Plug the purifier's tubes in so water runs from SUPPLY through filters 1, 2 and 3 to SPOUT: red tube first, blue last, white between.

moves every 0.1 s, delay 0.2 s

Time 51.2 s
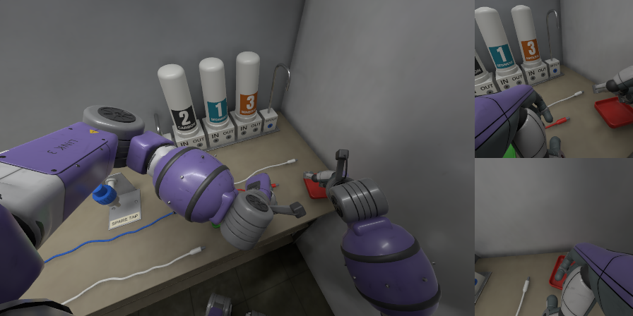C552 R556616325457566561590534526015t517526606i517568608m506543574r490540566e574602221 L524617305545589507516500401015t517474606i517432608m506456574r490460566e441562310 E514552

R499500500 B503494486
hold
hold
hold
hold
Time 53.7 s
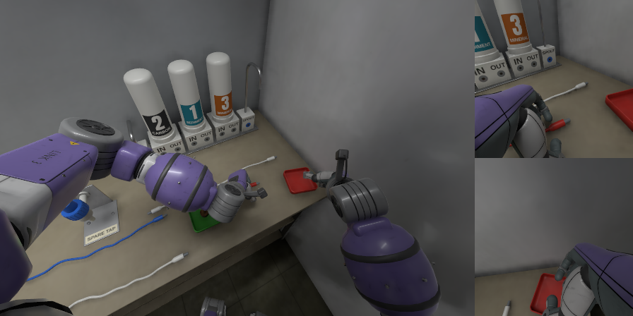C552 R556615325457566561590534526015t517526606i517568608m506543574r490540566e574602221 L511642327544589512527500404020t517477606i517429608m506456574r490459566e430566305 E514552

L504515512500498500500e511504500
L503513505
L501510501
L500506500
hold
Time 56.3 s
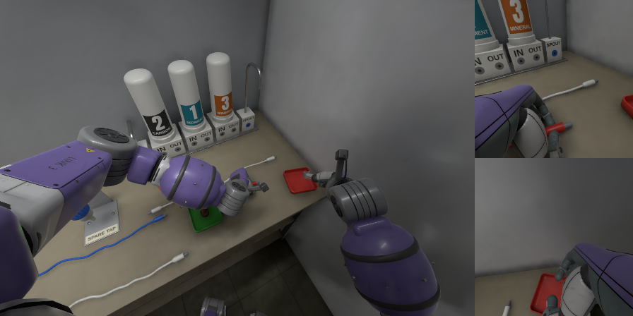C552 R556616325457566561590534526015t517526606i517568608m506543574r490540566e574602221 L512649333543589514531500405001t518466606i519444607m507456569r490459561e435570305 E514552

L500491500500497499500t504473481i507526478m500500497
L499483500499491497500t503473481i506526479m500500497r500499498
L498478500498486496500t503477485i506524482m500500497r500499498
L496474501497483495500t502481489i505521486m500500497r500499498
L494472502497482495500t501485492i504517489m500499498r500499498e494502497
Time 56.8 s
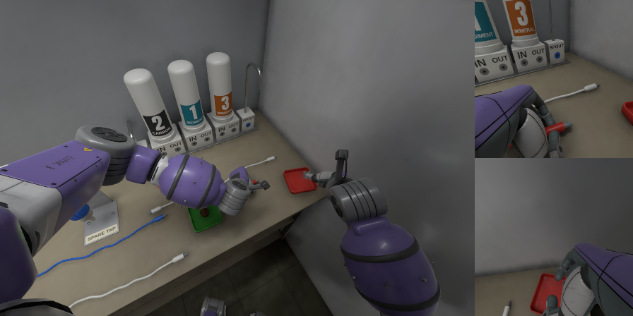C552 R556616325457566561590534526015t517526606i517568608m506543574r490540566e574602221 L512644333544588517540498408000t518465606i518443608m507456564r490458557e434569305 E514552

L491472504497482495500r500499499e492504495
L488473505497483495500t502482489i505520486m500499500e490506493
L484477508498483495500t503479487i505522484m500499501e489506493
L481482510497483495500t503476484i506524481e489508491
L478487512497483495500
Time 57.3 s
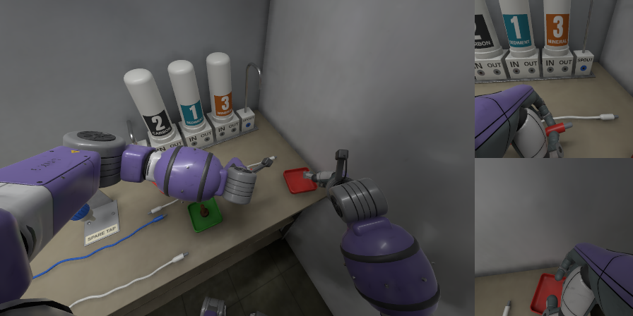C552 R556616325457566561590534526015t517526606i517568608m506543574r490540566e574603221 L507630336545585527566488426001t518466606i518444608m507455561r490457555e429571302 E514552

L476490513498482495500t503480488i505520485m500500499r500499499
L474495514498482495500t502485492i504517489e489506491
L474500514497482495500t501487492i503515490e489509488
L473504514497482495500t502485492i504517489r500500501e491512486
L474505514498483495500t501486493i503515490m500500501e493511487
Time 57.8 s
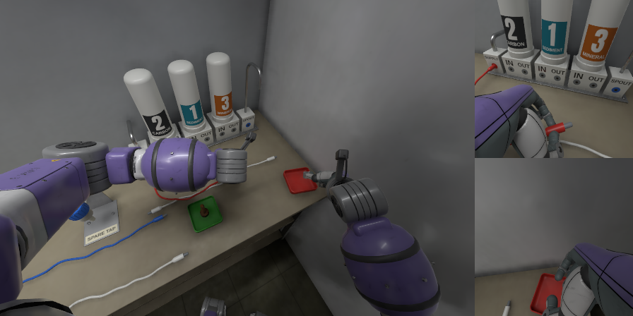C552 R556616325457566561590534526015t517526606i517568608m506543574r490540566e574602221 L493624343542582538586477455002t518466606i519444608m507455561r490456554e423574297 E514552

L475508514498483495500t502485492i504517489e496514486
L476509514498482495500e500516485
L476511514497482495500t502486492i503515490r500501500e503518484
L477512514497483495500t502483490i504518488e506518484
L477514515498482495500t502486492i504515490e509518485
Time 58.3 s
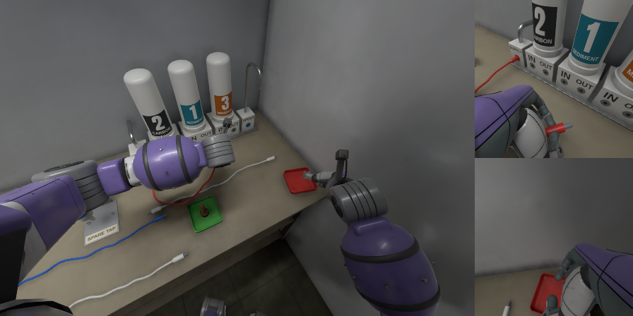C552 R556616325457566561590534526015t517526606i517568608m506543574r490540566e574602221 L481628350537580546593468482002t518466606i518444608m507455562r490456555e421581289 E514552

L478514515498482495500t502483490i504518487e512517487
L479515514498483495500t502485491i504517489e515516488
L479515515498483496500i504516489e519515490
L482514514498483496500t502483491i504518488e521512495
L485513513497483495500t503480488i505520485e521509499
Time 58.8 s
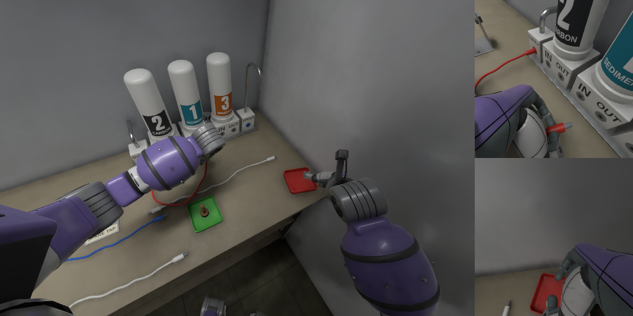C552 R556616325457566561590534526015t517526606i517568608m506543574r490540566e574602221 L467636360528580554589458517002t518466606i518444608m507455562r490457555e428590283 E514552

L489511511498484495500e522506501
L493508509498486496500t502483491i504518488e521504501
L497505505499492498500e514502501
Lt502486493i504515490
Li503515490
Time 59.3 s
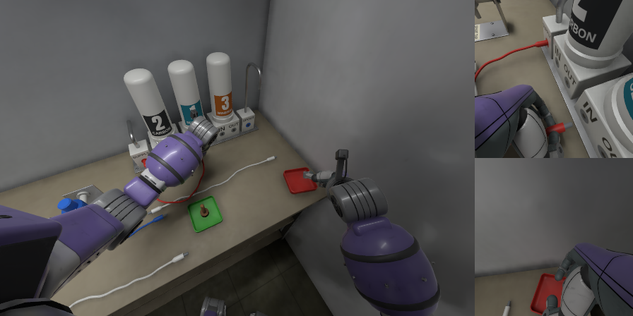C552 R556616325457566561590534526015t517526606i517568608m506543574r490540566e574602221 L462641365520580556579453540002t518466606i519444608m507455562r490457555e438593283 E514552

hold
L499499501
L496499506500498500500e506500503
L493498511500496500500e511499505
L494499510e509498505
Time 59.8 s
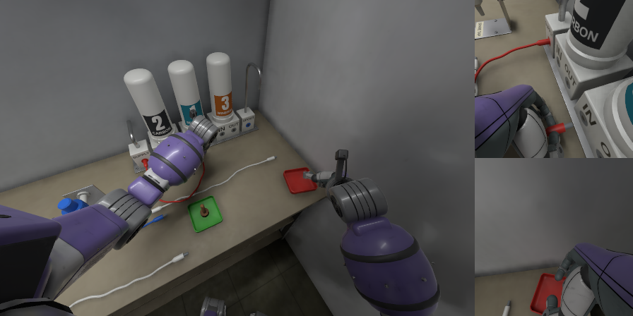C552 R556616325457566561590534526015t517526606i517568608m506543574r490540566e574602221 L461641365519580556578453540002t518466607i519444608m507455562r490457555e439593283 E514552

L496499508
L497500506
L498500504
L499500502
Lt502484491i503517488
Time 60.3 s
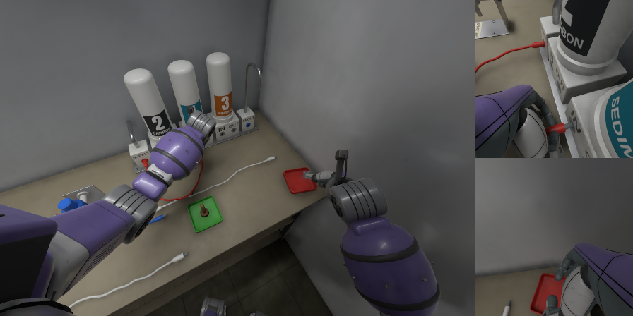C552 R556616325457566561590534526015t517526606i517568608m506543574r490540566e574602221 L459641370518580557577453543002t518466606i519444608m507455562r490457555e442592285 E514552

Lt503481489i504519486
Lt503479487i504521484
L499500502t504475483i506524480
L499500504502498501500t505472480i507526477
L499499506504496502500t505471479i507527476
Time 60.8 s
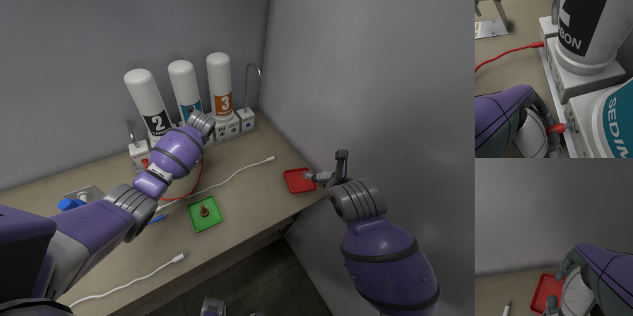C552 R556616325457566561590534526015t517526606i517568608m506543574r490540566e574602221 L458641370518580557577453543001t517466606i519444608m507455562r490457555e442592285 E514552

L498498508504496503500
L496498510504496503500e508499503
L496497510503497501500e509499503
L496496510502497500500e508498504
L496495512501497500500t507474481i508529475
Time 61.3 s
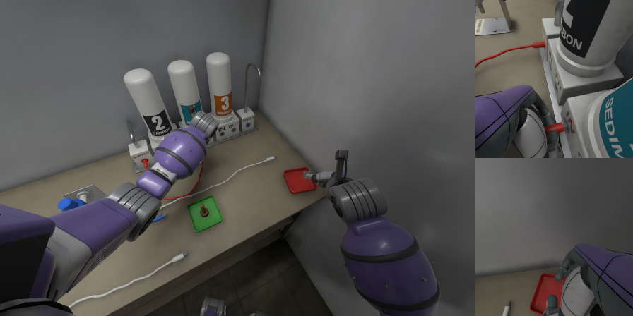C552 R556616325457566561590534526015t517526606i517568608m506543574r490540566e574602221 L458641372511578562576453545000t516464606i518442608m507455562r490457555e445593286 E514552

L497495513500498500500t506474480i507529477
L494497512501500501500
L491498510502502501500
L492498511
L495497512501499500500
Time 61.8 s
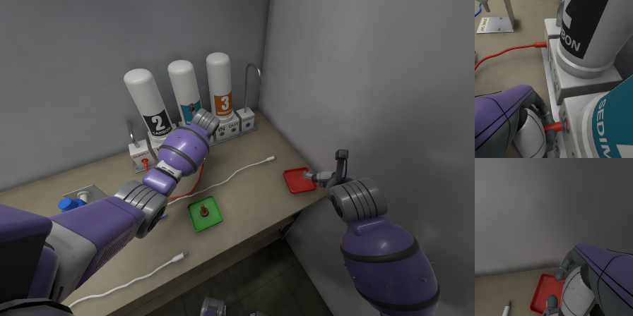C552 R556615325457566561590534526015t517526606i517568608m506543574r490540566e574602221 L457641374510578562575453547000t513462604i518440608m507455562r490457555e447592287 E514552

hold
L496497511
L497497508
hold
hold
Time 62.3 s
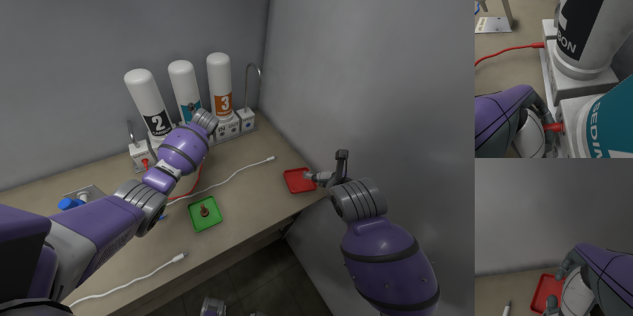C552 R556616325457566561590534526015t517526606i517568608m506543574r490540566e574602221 L457640375509578562574453548000t512462604i518440608m507455562r490457555e447591288 E514552

L498498506
L498498504
L499499502
L499499501t509475483i507529478
L500499501t507482488i505523484m500501503r500501503
Lt505497497i502508495m500501506r500503506
Lt504508502i499495499m500501510r500502506
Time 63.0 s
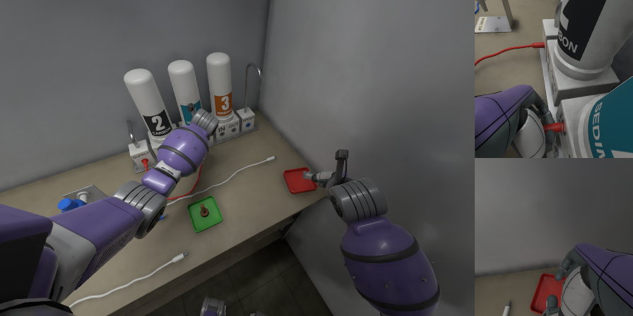C552 R556616325457566561590534526015t517526606i517568608m506543574r490540566e574602221 L457640374509577563574453547000t513462605i518441608m507455563r490457556e447592287 E514552

L500499502500500500500t504510503i499492500m500501509r500501506
Lt502511504i498492500r500500506
Lt500505500m499500503
Lt500500499i500499500r500500502
L500500500t500500499i500499500m499499503
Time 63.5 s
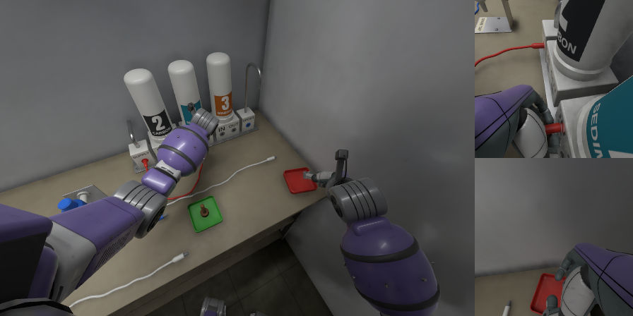C552 R556616325457566561590534526015t517526606i517568608m506543574r490540566e574602221 L457640374509577563574453547013t518473608i517433608m507457573r490460565e447592287 E514552

L499494496m500499503e500504495
L498488490500501500500e501508490
L503486486500502501500m501500500
L510488485501505502500m500500499
L517490485501511504500
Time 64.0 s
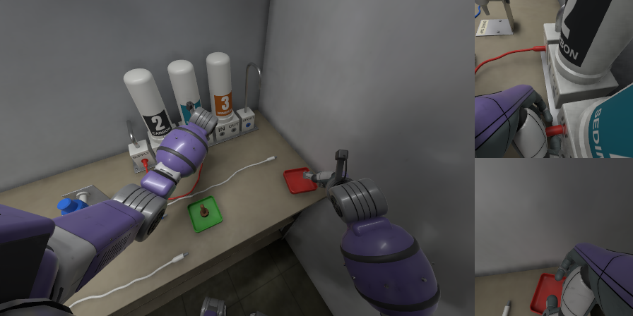C552 R556616325457566561590534526015t517526606i517568608m506543574r490540566e574602221 L457636372510578562575453547015t518474607i517431608m506456575r490460566e447594283 E514552

L522491486501516505500
L526491487501519506500
L528493488501519506500
L528495491502518506500
L529496493502518506500
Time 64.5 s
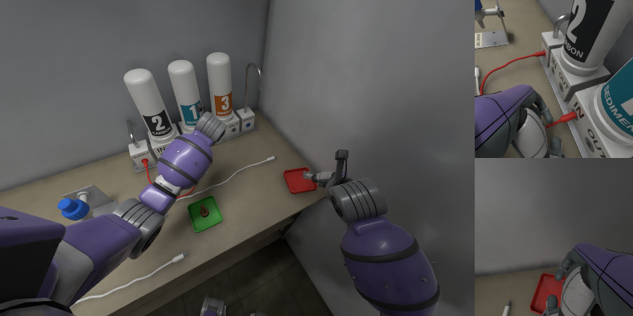C552 R556616325457566561590534526015t517526606i517568608m506543574r490540566e574602221 L470631363520578560589460522015t518474607i517431608m506456574r490460566e446598278 E514552

L530497494501519505500e498500500
L531497494501519505500e498499502
L530498495502519506500
L530499496502518506500
L531500497501519506500
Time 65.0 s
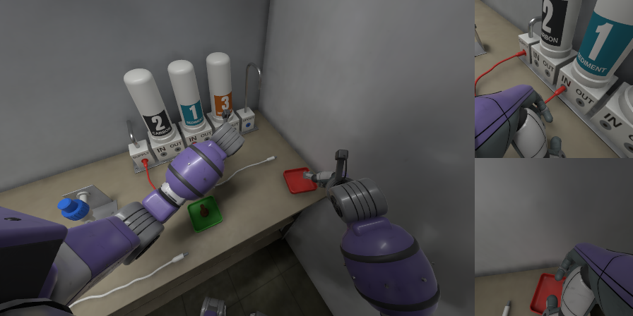C552 R556616325457567561590534526015t517526606i517568608m506543574r490540566e574602221 L486629360531579553595470489015t518474607i517431608m506456574r490460566e446598277 E514552

L531501497501519505500
L531501497502519505500
L531501498502519506500e504496507
L531502498501518506500e505495509
L531504498501518505500e505495509
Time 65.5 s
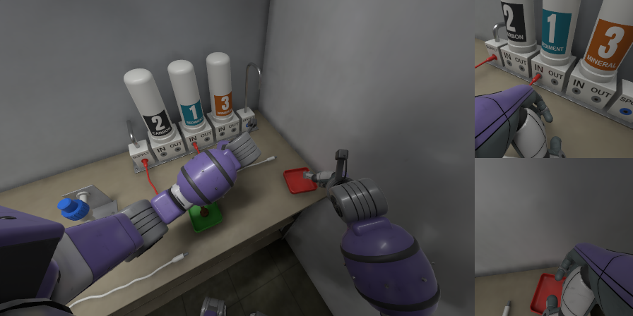C552 R556616325457566561590534526015t517526606i517568608m506543574r490540566e574602221 L503630358539581543588482456015t518474607i517431608m506456574r490460566e449597280 E514552

L531505499501519505500e505493511
L531504500502519506500e506493511
L531506500502519506500e509494509
L529509499501519505500e509495507
L526509500501519505500e508494507
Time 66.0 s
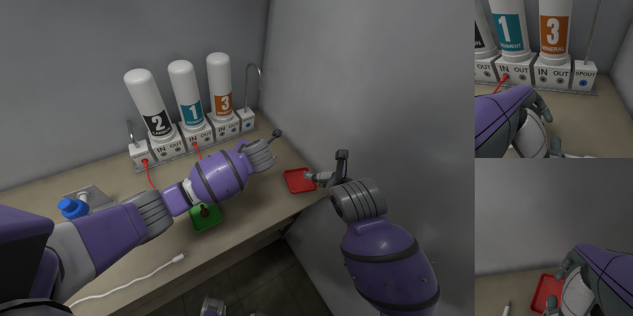C552 R556616325457567561590534526015t517526606i517568608m506543574r490540566e574602221 L520633357542585531569492428015t518474607i517431608m506456574r490460566e453593285 E514552

L522511500501518506500e506495506
L516512501502517505500e502496506
L509512500501514504500
L503506501501508502500
hold
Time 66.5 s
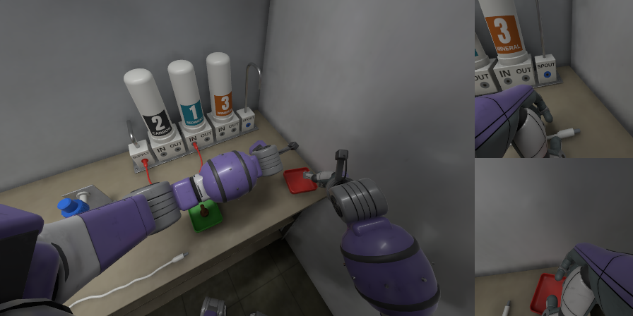C552 R556616325457566561590534526015t517526606i517568608m506543574r490540566e574602221 L530639357542589520544500410015t518474607i517431608m506456574r490460566e455591288 E514552

hold
hold
L501510508499500500500
L503519515
L504520514
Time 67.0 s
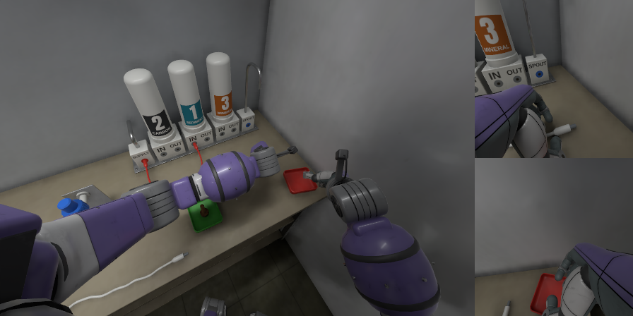C552 R556616325457566561590534526015t517526606i517568608m506543574r490540566e574602221 L531642359542589518541499409015t518474607i517431608m506456574r490460566e456591288 E514552

L503517510
L502513505
L502510502
L501506501
hold
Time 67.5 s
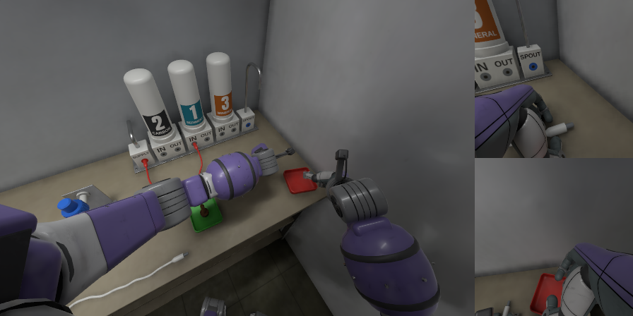C552 R556616325457566561590534526015t517526606i517568608m506543574r490540566e574602221 L532649363542589518541499409015t518474606i517432607m506456574r490460566e462590289 E514552

Lt499500500
Lt500498500i500502500
Lt500495500i500504500
Li500504501
Li500504501
Li500504501
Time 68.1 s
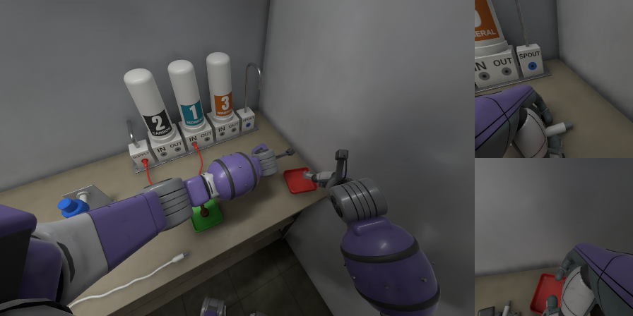C552 R556616325457566561590534526015t517526606i517568608m506543574r490540566e574602221 L532649363542589519541500409010t518471606i518435607m506456574r490460566e462590289 E514552

Lt499499500i500505500
Lt500498500
Lt500497500i501505500
hold
Lt499497501i500504501
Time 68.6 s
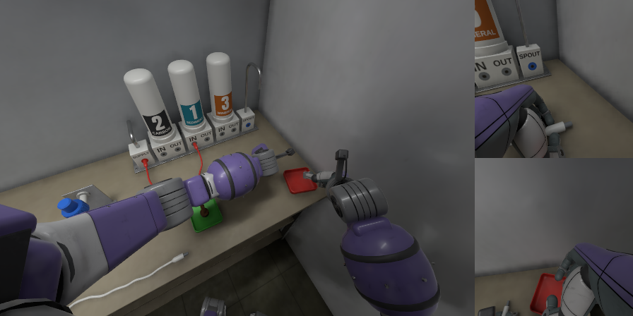C552 R556616325457566561590534526015t517526606i517568608m506543574r490540566e574602221 L532649363542589519541500409004t518467606i518441607m506456574r490460566e462590289 E514552

Lt500497498i500503498m500500499r500500499
Lt500491495i501508495m500500497r500500497
Lt501487492i502512492
Lt501488494i502511494m500500497r500500497
Lt501487494i502512494m500500497r500500497
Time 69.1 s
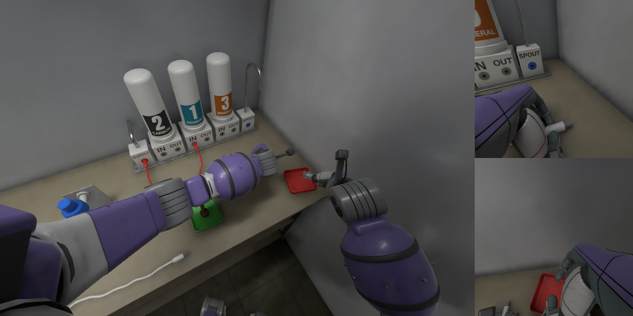C552 R556616325457566561590534526015t517526606i517568608m506543574r490540566e574602221 L532649363542589519541500409001t518465605i518442606m506456572r490460564e462590289 E514552

Lm500500497
Lm500500497r500500497
L499501499t502484492i503515492m500500497
L499499499t503476484i505523484m500500497r500499497
L498496499t504473481i506525481m500500497
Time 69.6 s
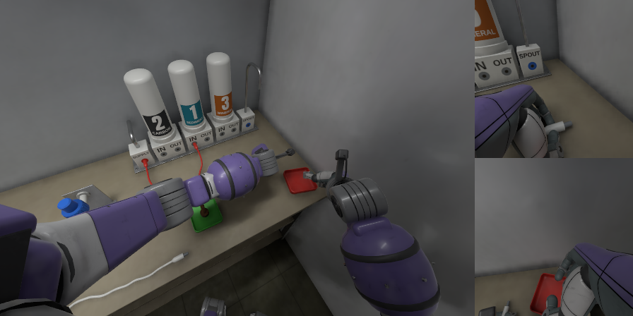C552 R556616325457566561590534526015t517526606i517568608m506543574r490540566e574602221 L532649363542589519541500409001t518465605i519442607m506456567r490460559e462590289 E514552

L496491500m500500497r500499498
L494488501500499500500t503477485i505522484m500500497r500499498
L491487501499498499500t502481488i504519487m500500497r500499498
L489488501499498499500t501485492i503516491m500499498r500499498e487498504
L487488502499496499500t502487493i503514492r500499499
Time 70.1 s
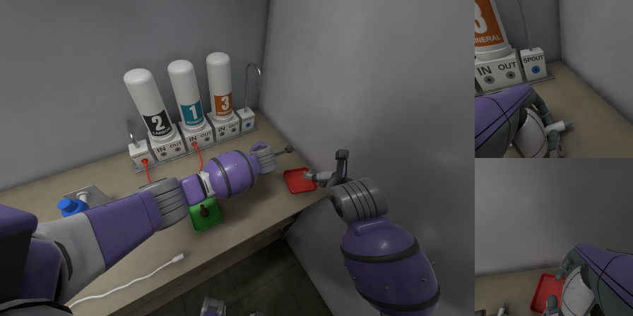C552 R556615325457566561590534526015t517526606i517568608m506543574r490540566e574602221 L529644363542589519543498410000t518464606i519442608m506456562r490458556e458590289 E514552

L487489502499494497500m500499500
L485491502498491495500
L484491502498488494500
L484492502497485493500
L485493502496483493500
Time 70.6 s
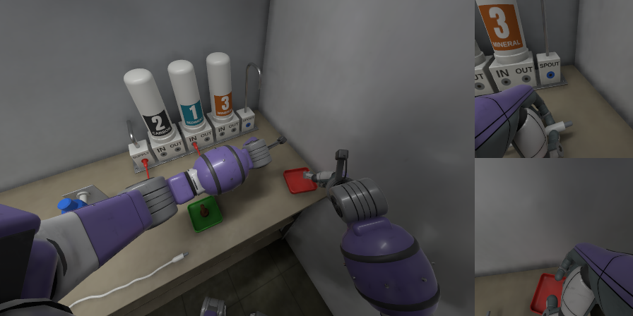C552 R556616325457566561590534526015t517526606i517568608m506543574r490540566e574602221 L522639364545586522554493416001t518465606i518442608m506455562r490457555e452590289 E514552

L485493503496483493500
L484494503497483492500
L484495503497483492500e497502498
L483496504497483493500e498501499
L483496504497483493500e500501499
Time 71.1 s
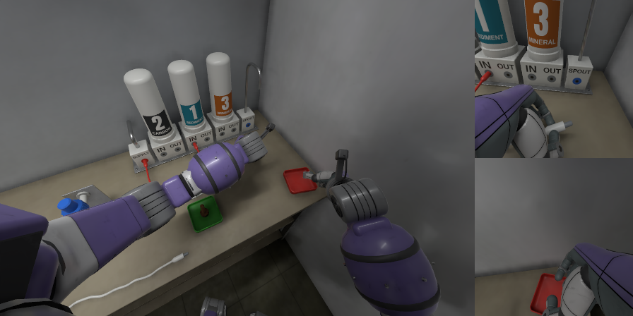C552 R556616325457566561590534526015t517526606i517568608m506543574r490540566e574602221 L513635366549581533577478440001t518465606i518442608m506455562r490457555e451592287 E514552

L484497504496483492500
L484498504496483492500
L483499505497483493500
L483500506497483493500
L484501506497483493500
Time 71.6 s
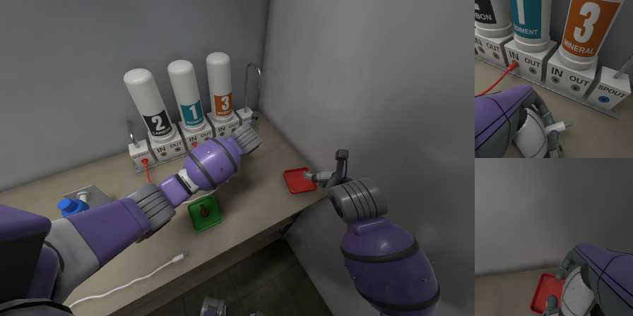C552 R556616325457566561590534526015t517526606i517568608m506543574r490540566e574602221 L505634369548577542587464465001t518465606i518442608m506455562r490457555e452593285 E514552

L485502507497483493500
L485503507496483492500
L486505508496483492500
L486506508497483493500e504496505
L488508509497483493500
